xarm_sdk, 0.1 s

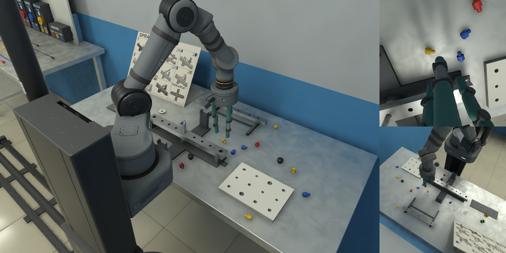R 477 -43 94, 2 -6 -100, 50 -87 6, 44. Base. Camera -273 -501 777, 61 51 -61, 64 -77 -1
arm.set_servo_cartesian([477.2, -43.1, 93.5, 176.7, 0.8, 29.8])
arm.set_gripper_position(294)
base.move(0.0, 0.0, 0.0)

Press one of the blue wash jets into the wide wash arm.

arm.set_servo_cartesian([501.6, -79.9, 66.0, 175.2, 0.0, 29.8])
